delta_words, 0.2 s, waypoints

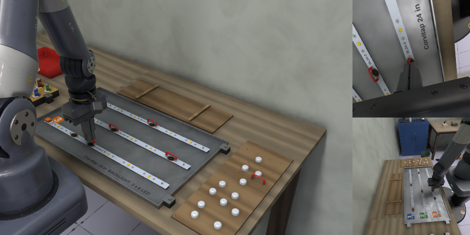R -236 607 834, 0 100 1, -61 1 -79, 2. Base. Camera 640, 0 55 84, 100 -1 0

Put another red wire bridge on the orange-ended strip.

R down 5 close 2 B500500500
